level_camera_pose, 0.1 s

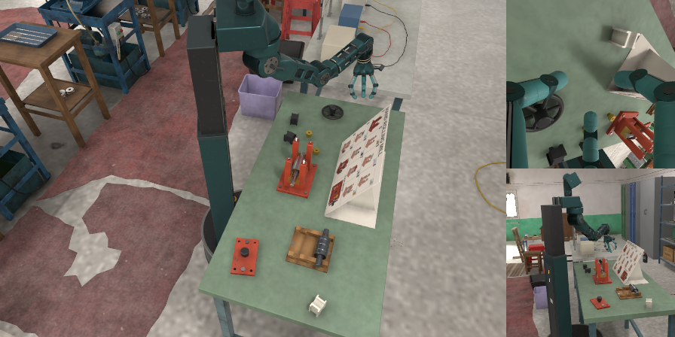R 482 1101 1412, 3 83 -55, -29 -52 -80, 61, tips 0 -39 152, 34 19 152, -33 19 152. Base. Camera 1233, -2 75 66, 100 2 0
R620775603503583445471448420061t500500500i500500500m500500500 B500500500

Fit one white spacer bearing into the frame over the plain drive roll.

R621775602503583445471448420061 B505500462
